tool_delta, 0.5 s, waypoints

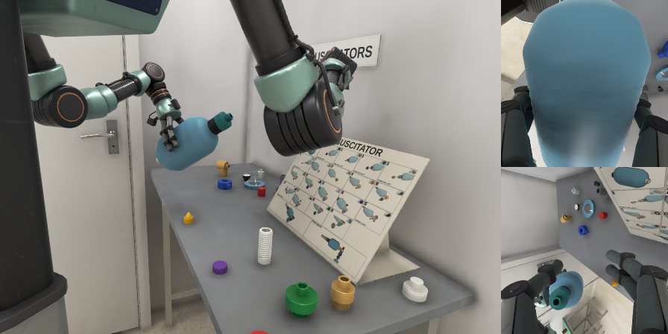R 99 108 900, -41 66 63, 38 75 -54, 60, tips 0 -39 146, 12 38 147, -12 38 147. L -194 183 952, 51 82 -26, 36 7 93, 117, tips 0 67 146, 12 -67 147, -12 -67 147. Base. Camera 396, 1 25 97, 100 -4 0

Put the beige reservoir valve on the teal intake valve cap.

R525598458483526483501t500500500i500500500m500500500 L500500499500500500485t500451500i500542502m500542502 B500500500
